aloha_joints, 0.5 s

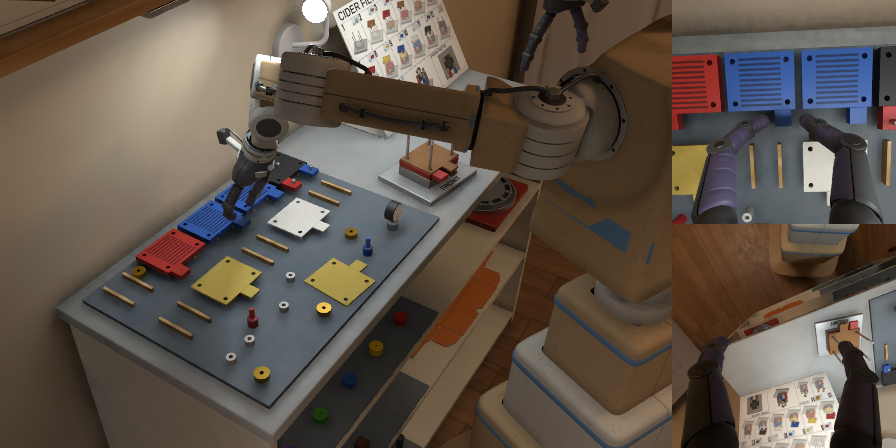R joints 133 10 -115 95 -69 39 84, 387 -133 267, 0 0 -100, 0 100 0, 126, tips 0 -74 146, 0 74 147. L joints 99 46 -123 72 -53 -3 -127, 522 476 60, 31 15 -94, 42 -91 0, 34, tips 0 26 146, 0 -25 147. Torso joints 500. Base. Camera -490 892 871, 67 -41 -62, -52 -85 0
[1.724, 0.805, -2.152, 1.256, -0.920, -0.050, -2.213, 0.27, 0.000, 0.026, 0.146, 0.000, -0.025, 0.147, 2.316, 0.173, -2.016, 1.666, -1.203, 0.678, 1.458, 1.00, 0.000, -0.074, 0.146, 0.000, 0.074, 0.147, 0.500, 0.000, 0.000, 0.000]

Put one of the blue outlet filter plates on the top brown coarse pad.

[1.643, 0.787, -2.156, 1.207, -0.846, -0.061, -2.224, 0.27, 0.000, 0.026, 0.147, 0.000, -0.025, 0.147, 2.316, 0.174, -2.016, 1.667, -1.203, 0.678, 1.458, 1.00, 0.000, -0.074, 0.146, 0.000, 0.074, 0.147, 0.500, 0.000, 0.000, 0.000]
